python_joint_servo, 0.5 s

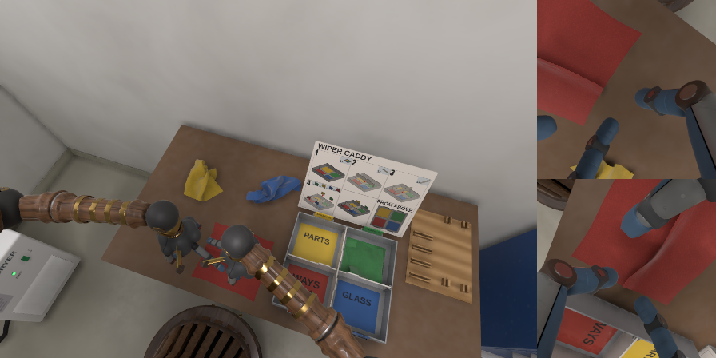R joints 67 43 -118 125 37 -99 80, 423 -129 126, 0 0 -100, 97 -25 0, 34, tips 0 -27 178, 146 0 157, 0 26 179, -146 0 157. L joints 52 50 -117 122 43 -94 64, 424 83 119, -1 1 -100, -97 24 1, 34, tips 0 27 179, 145 0 158, 0 -27 179, -145 0 159. Torso joints 590. Base. Camera 257 -259 1090, 45 15 -88, 31 -95 0
right.servo_j([1.169, 0.754, -2.061, 2.184, 0.653, -1.727, 1.404])
right.gripper.move(0.034)
right.move_thumb(0.000, -0.027, 0.178)
right.move_index(0.146, 0.000, 0.157)
right.move_middle(0.000, 0.026, 0.179)
right.move_ring(-0.146, 0.000, 0.157)
left.servo_j([0.916, 0.866, -2.040, 2.126, 0.751, -1.632, 1.122])
left.gripper.move(0.034)
left.move_thumb(0.000, 0.027, 0.179)
left.move_index(0.145, 0.000, 0.158)
left.move_middle(0.000, -0.027, 0.179)
left.move_ring(-0.145, 0.000, 0.159)
torso.move(0.590)
base.move(0.000, 0.000, 0.000)

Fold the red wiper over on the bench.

right.servo_j([1.220, 0.786, -2.107, 2.056, 0.648, -1.579, 1.310])
right.gripper.move(0.032)
right.move_thumb(0.000, -0.025, 0.179)
right.move_index(0.146, 0.000, 0.158)
right.move_middle(0.000, 0.026, 0.178)
right.move_ring(-0.146, 0.000, 0.158)
left.servo_j([0.793, 0.797, -1.985, 1.939, 0.710, -1.561, 1.083])
left.gripper.move(0.032)
left.move_thumb(0.000, 0.026, 0.179)
left.move_index(0.146, 0.000, 0.158)
left.move_middle(0.000, -0.026, 0.179)
left.move_ring(-0.147, 0.000, 0.157)
